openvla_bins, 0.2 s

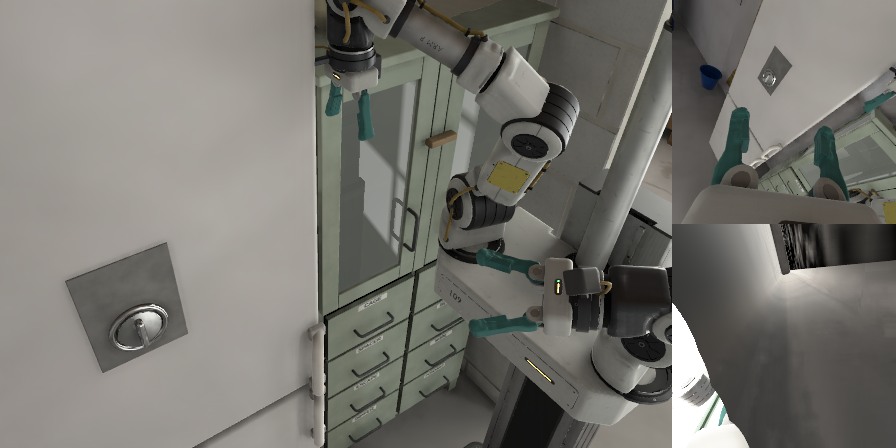R 20 -158 871, -1 77 64, -56 -53 63, 72. L 165 76 643, -94 -3 35, 22 -84 50, 72. Camera 2010, 1 -77 -64

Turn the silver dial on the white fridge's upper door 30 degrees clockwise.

128 128 128 128 128 128 255 94 139 142 156 129 125 255
